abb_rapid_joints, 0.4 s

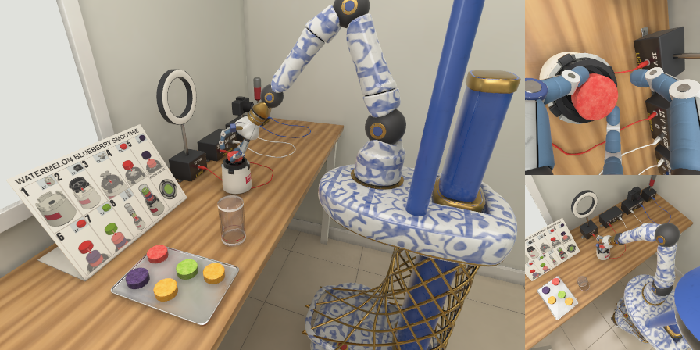R joints 16 19 24 127 -5 -1 50, 556 76 152, 58 17 -79, 65 -69 32, 53, tips 0 -38 147, 27 15 146, -30 19 147. Torso joints 583. Base. Camera 2 920 585, 40 -79 -47, -90 -44 -3
MoveAbsJ [16.0,18.6,23.8,127.4,-5.1,-1.2,50.4], vmax, fine, tool0;
g_MoveTo 53.0;
Set_thumb [0.0,-37.5,146.5];
Set_index [26.7,15.4,145.9];
Set_middle [-29.7,18.6,146.7];
Set_torso [583.3];
Set_base [0.0,0.0,0.0];

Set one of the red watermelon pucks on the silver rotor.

MoveAbsJ [15.1,19.3,22.8,127.6,-5.0,-2.3,50.2], vmax, fine, tool0;
g_MoveTo 36.6;
Set_thumb [0.0,-32.6,145.4];
Set_index [24.2,13.6,145.2];
Set_middle [-23.1,12.5,144.8];
Set_base [0.0,0.1,0.0];
